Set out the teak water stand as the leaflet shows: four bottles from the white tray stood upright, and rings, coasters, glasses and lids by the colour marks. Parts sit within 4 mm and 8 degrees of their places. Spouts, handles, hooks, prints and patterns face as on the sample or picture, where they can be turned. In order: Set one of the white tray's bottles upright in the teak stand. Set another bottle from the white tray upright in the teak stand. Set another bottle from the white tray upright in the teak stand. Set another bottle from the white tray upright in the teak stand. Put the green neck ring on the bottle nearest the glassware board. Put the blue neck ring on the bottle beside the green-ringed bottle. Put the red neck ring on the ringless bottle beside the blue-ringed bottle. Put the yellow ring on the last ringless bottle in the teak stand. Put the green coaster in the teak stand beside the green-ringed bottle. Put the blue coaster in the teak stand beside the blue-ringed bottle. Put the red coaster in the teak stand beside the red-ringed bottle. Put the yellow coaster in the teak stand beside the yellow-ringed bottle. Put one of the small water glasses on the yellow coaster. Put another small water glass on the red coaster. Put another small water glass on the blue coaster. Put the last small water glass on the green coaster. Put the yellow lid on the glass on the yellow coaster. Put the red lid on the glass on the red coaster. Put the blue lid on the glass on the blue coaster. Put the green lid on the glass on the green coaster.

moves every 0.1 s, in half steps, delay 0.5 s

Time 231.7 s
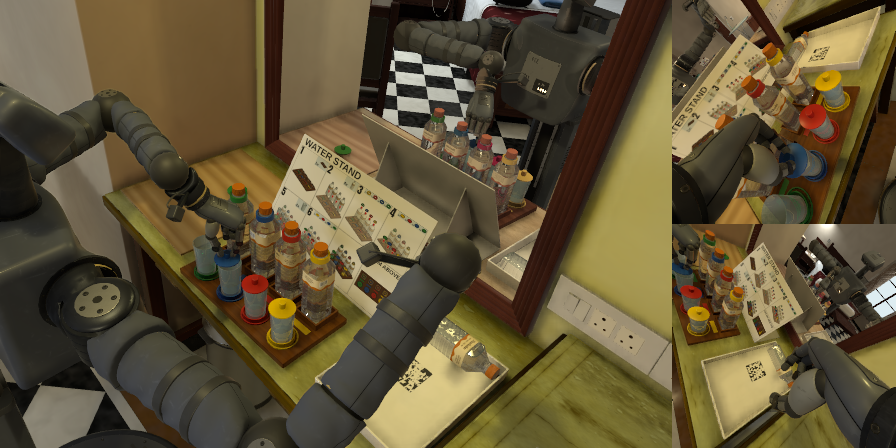C539 R544667405500600499516501599023t515520624i515574626m506544574r490540566l478539560e495661336 L455709480499600500401499486003t515467625i516442626m507456565r490459558l479460553e381664541

L502512500t500495498i501506498r500499499l500499500
L500508502t500498499i500502499l500499500
L498506501t500501500i500499500r500501500l500501500
Lt500502500i500498500r500501501l500501500
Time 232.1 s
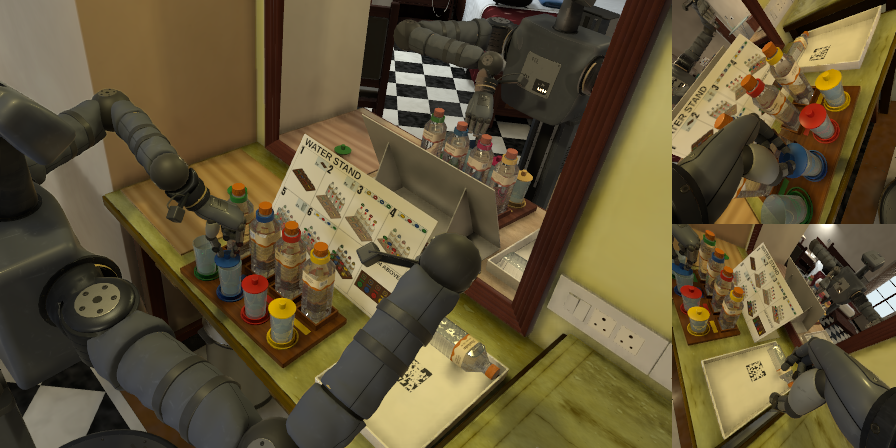C539 R544667405500600499516501599023t515520624i515574626m506544574r490540566l478539560e495661336 L455710480499600500401499486003t515467625i516442626m507456565r490459558l479460553e381663541

Lt500503500i499497500
Lt500504500i499496500
Lt500505500i499492500m500500502r500500502l501501503
Lt500502500i499494499l501501504
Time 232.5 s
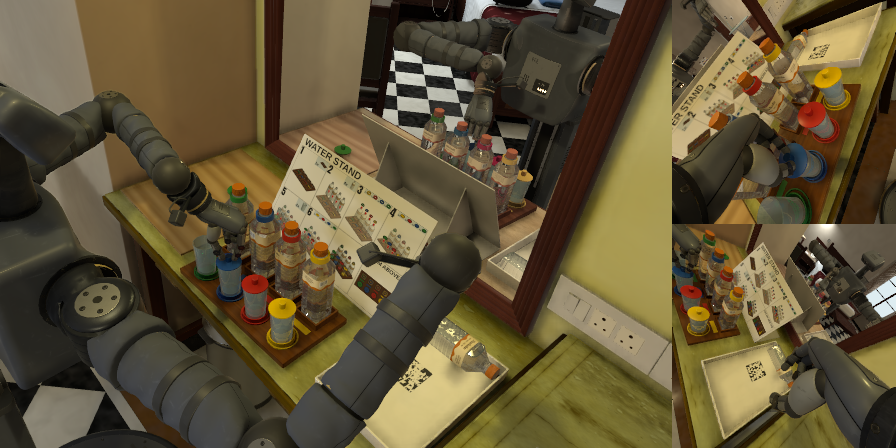C539 R544667405500600499516501599023t515520624i515574626m506544574r490540566l478539560e495661336 L456712480500600500401500486004t515468624i516442626m507456565r490458557l478459553e381664541

Li500497499m500501507r500499504l501500503
L500496500r500500504l500500502
L500482500m499499504r500499503l500500502
L494470507500498500500m499500502r500500502
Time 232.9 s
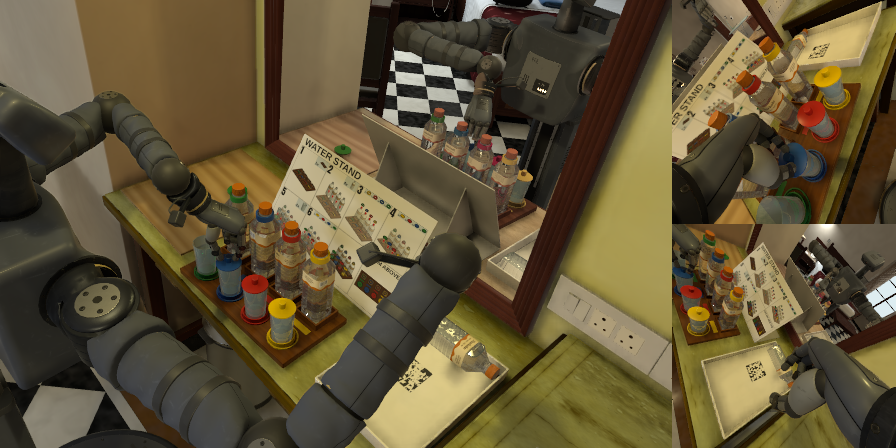C539 R544667405500600500516501599023t515520624i515574626m506544574r490540566l478539560e495661336 L455713480499600500401500486009t515472624i515438626m507456565r490459558l478460553e381665541

L469472534500494500500m500500502r500500502l500500502
L442482562500488500500m500500502r500501502
L426496576500484500500l501500502
L423508580500482500500l501500501e388504522
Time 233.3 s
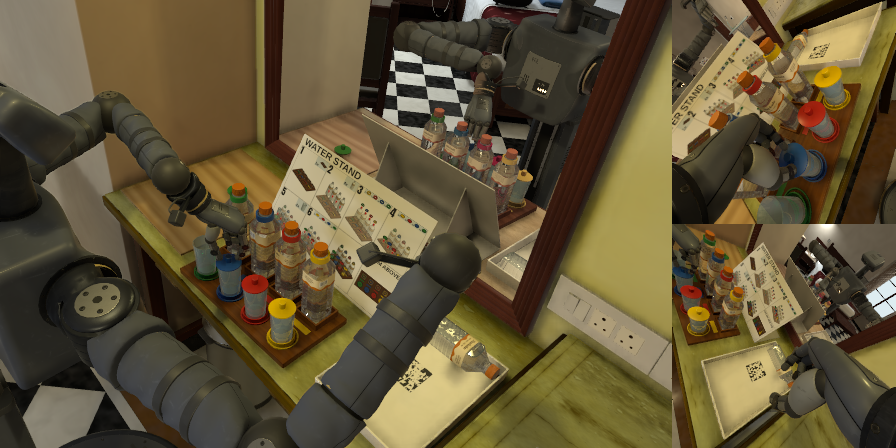C539 R544667405500600499516501599023t515520624i515574626m506544574r490540566l478539560e495661336 L455712480499600500401499486012t515473624i515433625m507457571r490459563l478461557e381665541

L427516581500482500500m500500501e381506514
L430520582500484500500e379510505
L440524586500484502500
L452522595500482502500
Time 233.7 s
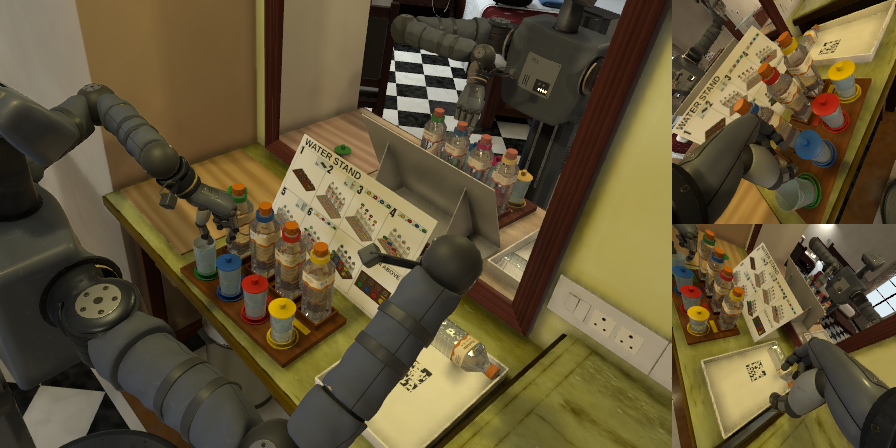C539 R544667405500600500516500599023t515520624i515574626m506544574r490540566l478539560e495661336 L447707489500600500402500480013t515473624i515433625m506457573r490459565l478461559e372662544

L473522602502480500500
L493522605502482500500
L513520606500482500500
L523518607500482500500
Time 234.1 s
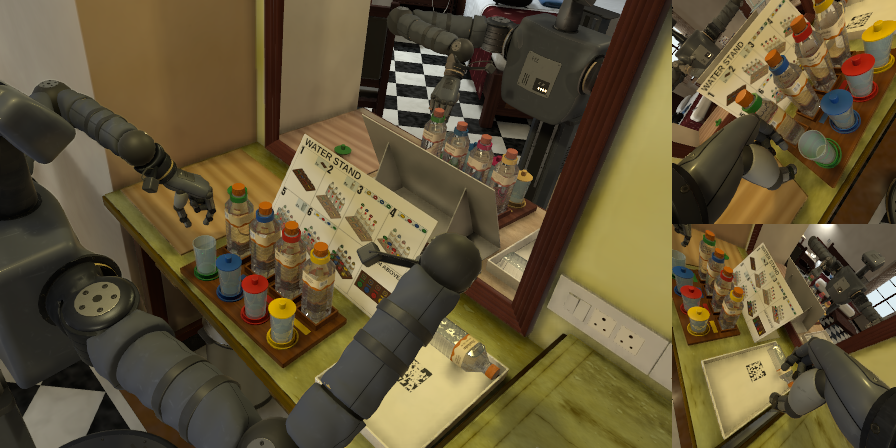C539 R544667405500600500516501599023t515520624i515574626m506544574r490540566l478539560e495661336 L432711507500600500405500468013t515473624i515433625m506457574r490459566l479461560e346664548

L530518604502484500500e517502504
L534518603502484500500e527500507
L537520602500484498500e535504507
L535522599500484498500e535506507
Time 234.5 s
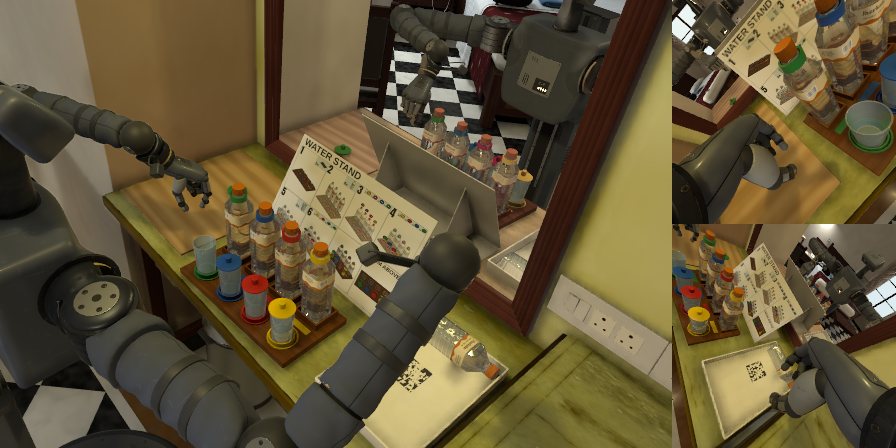C539 R544667405500600500516501599023t515520624i515574626m506544574r490540566l478539560e495661336 L427715529500600500411500455013t515473624i515433625m506457574r490459566l479461560e329667545

Re499500498 L533526601502484500500
L534528597502486500500
L531528582
L523524565502496499500
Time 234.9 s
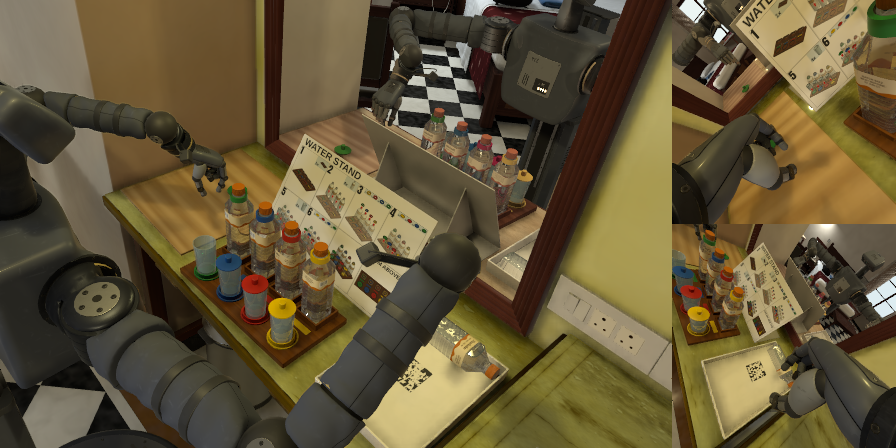C539 R544667405500600499516501599023t515520624i515574626m506544574r490540566l478539560e495661336 L434719552499600500417499444013t515473624i515433625m506457574r490459566l479461560e332668546

L515514541
L507506520
L504502507
hold
